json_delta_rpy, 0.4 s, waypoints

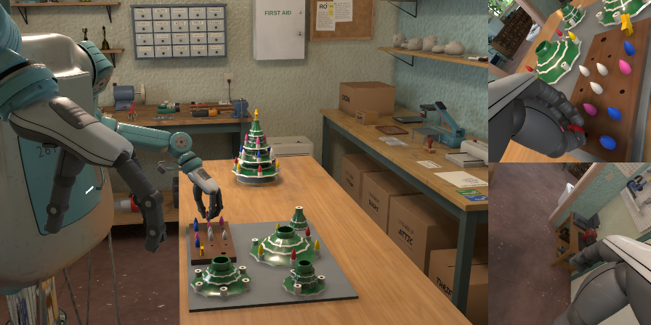R 429 -371 413, 0 0 -100, 100 0 0, 96, tips 15 -12 123, 21 106 124, 4 106 125. L 197 528 56, 0 0 -100, -96 27 0, 5, tips 15 -36 124, 24 -56 125, 6 -56 125. Base. Camera 707 -797 619, -27 92 -28, 96 28 -2

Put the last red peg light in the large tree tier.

{"right": {"position": {"x": 0.3, "y": 0.2, "z": -0.1}}, "left": {"position": {"x": 51.5, "y": -24.7, "z": 23.8}, "rotation": {"roll": 0.1, "pitch": 0.0, "yaw": -24.4}, "grip": 0.00, "thumb": {"thumb_x": 0.8, "thumb_y": -7.7, "thumb_z": -2.4}, "index": {"index_x": -1.0, "index_y": 3.7, "index_z": -1.8}, "middle": {"middle_x": -0.9, "middle_y": 3.8, "middle_z": -1.8}}, "base": {"forward": -0.1, "left": 0.2, "turn_left": 0.0}}
